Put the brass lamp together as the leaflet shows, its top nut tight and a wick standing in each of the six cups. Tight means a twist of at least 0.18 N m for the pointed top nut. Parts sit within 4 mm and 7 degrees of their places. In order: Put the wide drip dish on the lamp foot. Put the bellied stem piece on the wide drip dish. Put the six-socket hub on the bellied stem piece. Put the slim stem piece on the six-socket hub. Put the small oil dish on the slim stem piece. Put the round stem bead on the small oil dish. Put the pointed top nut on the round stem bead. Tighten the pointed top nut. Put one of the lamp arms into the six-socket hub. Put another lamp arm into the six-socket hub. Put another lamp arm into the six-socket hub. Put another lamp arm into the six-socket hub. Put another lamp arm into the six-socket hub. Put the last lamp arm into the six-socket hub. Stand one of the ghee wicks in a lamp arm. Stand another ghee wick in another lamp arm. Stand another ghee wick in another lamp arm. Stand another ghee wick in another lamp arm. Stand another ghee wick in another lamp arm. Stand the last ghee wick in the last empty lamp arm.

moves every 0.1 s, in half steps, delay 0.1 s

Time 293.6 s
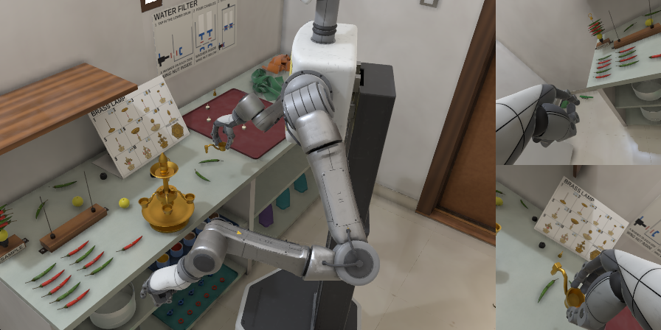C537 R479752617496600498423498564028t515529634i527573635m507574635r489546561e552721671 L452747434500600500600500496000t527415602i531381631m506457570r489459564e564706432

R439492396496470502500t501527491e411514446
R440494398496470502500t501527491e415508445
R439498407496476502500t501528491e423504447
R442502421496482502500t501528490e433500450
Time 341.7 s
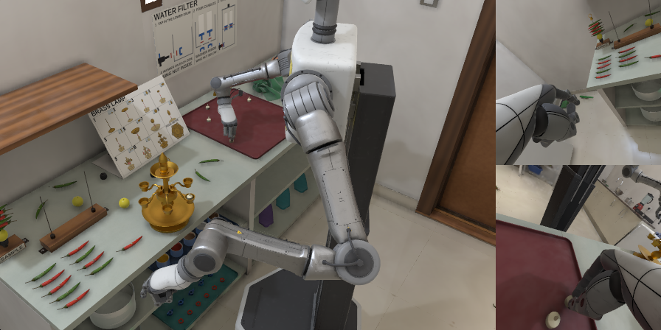C537 R487790691500600500525500403000t517542635i518560636m507547580r489543571e549699693 L452747434500600500600500496000t527415602i531381631m506457570r489459564e564706432

Rt500505498m500500496r500500497
Rt501507498i501493498
Rt501506498m500500497r500500497
Rt500506498m500500497r500500497
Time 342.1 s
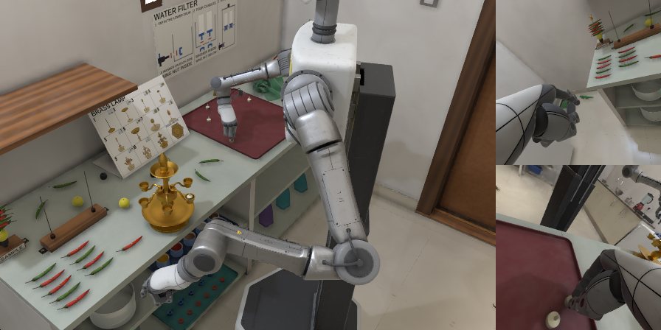C537 R487790691500600500525500403000t517543634i518559636m507547577r489544568e549699693 L452747434500600500600500496000t527415602i531381631m506457570r489459564e564706432

Rm500500497r500500497
Rt500506498m500500497r500501497
R502494499
R502474499
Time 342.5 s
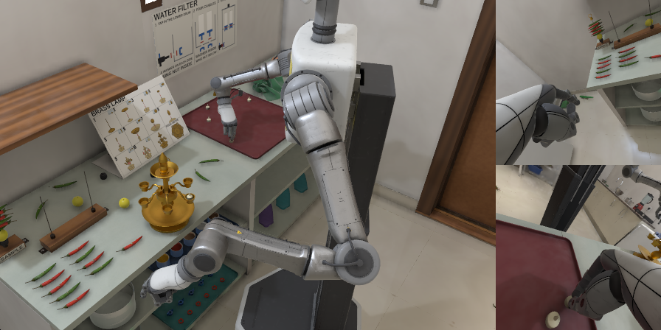C537 R487790691500600500525500403000t517543634i518559636m507547573r489544565e549699693 L452747434500600500600500496000t527415602i531381631m506457570r489459564e564706432

R499452494
R499436470500496500500
R498432444500490500500t500506498
R493444413498486501500t500506498
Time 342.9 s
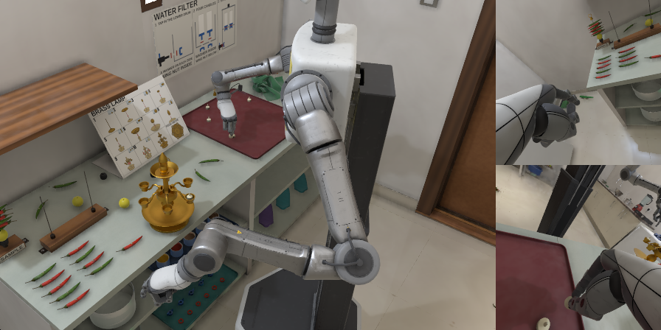C537 R487779687500600501527501404000t517543634i518559636m507547572r489545564e555694697 L452747434500600500600500496000t527415602i531381631m506457570r489459564e564706432

R488460389497484499500t500506498
R488470378499482498500t500506498m500500499r500501500
R487470376497480499500t500506498
R489470375497480499500
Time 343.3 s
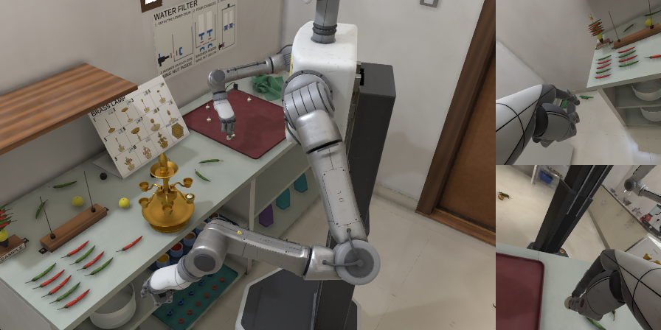C537 R485771666500600501538501407000t517543634i518559636m507547572r489545564e553696695 L452747434500600500600500496000t527415602i531381631m506457570r489459564e564706432

R489470375498480501500
R490472377498480501500
R490474379497482499500t500505499i501495498
R488474378497482499500t500506498i501494498
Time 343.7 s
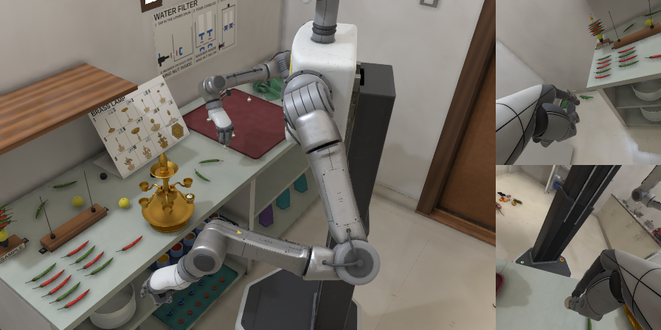C537 R482764639500600501552501414000t517543634i518559636m507547572r489545564e545702690 L452747434500600500600500496000t527415602i531381631m506457570r489459564e564706432

R488474378500480500500t500507498
R488476378500480500500t500506498i500495498
R490476377498480501500t500505499m500500501e428534430
R490478377498482501500t500506498
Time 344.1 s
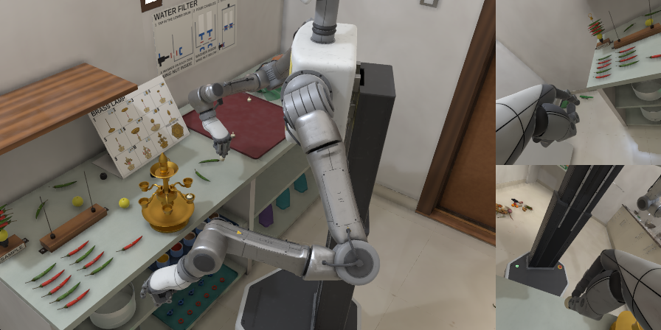C537 R479759612500600501564501423000t517543634i518559636m507547572r489545564e529708679 L452747434500600500600500496000t527415602i531381631m506457570r489459564e564706432

R490478377498482501500t500505499
R490480377497480499500t500506498
R488480378497480499500t500506498i501494498
R483482378498480501500t500506498e408484415
